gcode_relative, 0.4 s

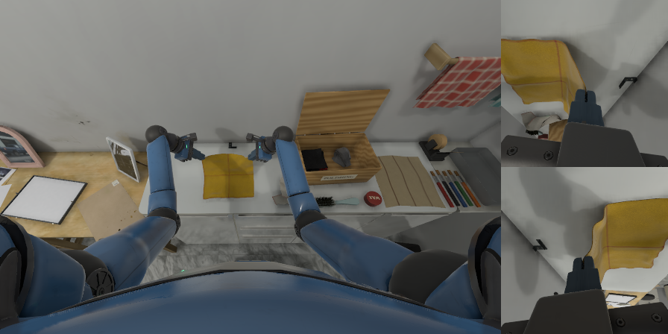R 599 -5 118, 18 50 -85, -98 0 -21, 2. L 600 226 118, 18 -50 -85, 98 -1 21, 1. Base. Head 0 58. Camera 100 0 832, 53 0 -85, 0 -100 0

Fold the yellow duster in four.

T1 G91 G1 X-6.9 Y0.0 Z0.4 A0.0 B-1.5 C0.0 S3.4
T2 G91 G1 X-6.8 Y0.0 Z0.5 A0.5 B-1.5 C0.0 S3.0
